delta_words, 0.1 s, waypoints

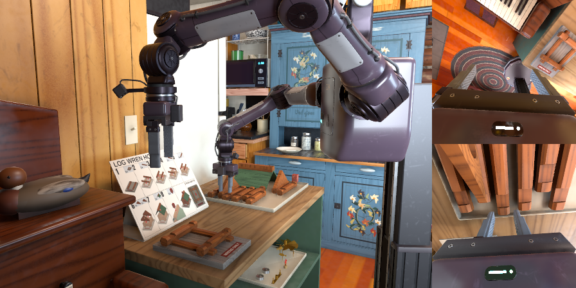R 40 438 1548, 0 100 0, 86 0 -52, 37. L -119 137 750, 0 100 0, 9 0 100, 110. Base. Camera 499, 0 14 99, 100 1 0

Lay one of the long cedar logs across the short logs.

R left 1 down 23 near 1 L right 0 B500500500
